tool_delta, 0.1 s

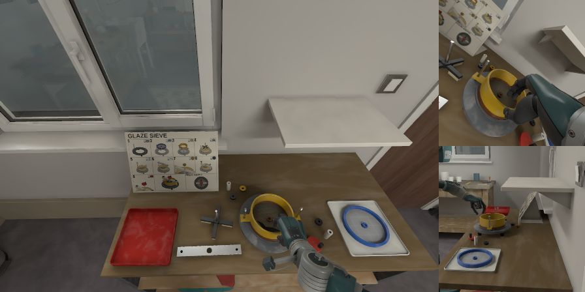R 208 685 256, 0 96 28, -2 -28 96, 26, tips 15 26 124, 24 67 125, 6 67 125, -10 40 66, -21 40 59. Base. Camera 821, 0 71 71, 100 0 0

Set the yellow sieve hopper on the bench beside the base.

R500495515500500500490t500505500i500495500m500495500r500499500l500500499 B500500500
